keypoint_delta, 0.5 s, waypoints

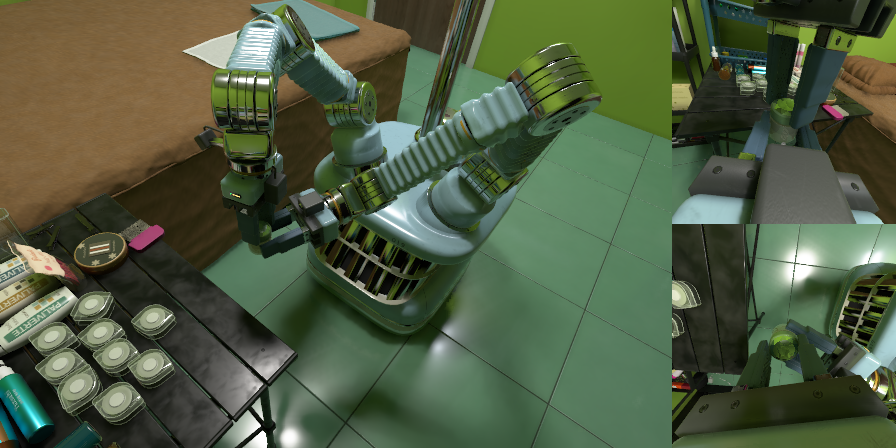R -90 467 444, 1 100 1, 37 -1 93, 39. L -85 502 447, -86 14 -49, -49 0 87, 38. Camera 577, 6 71 70, 100 -8 0

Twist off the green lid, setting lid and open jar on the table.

R502499500547499514446500484 L500499499518502467481502533
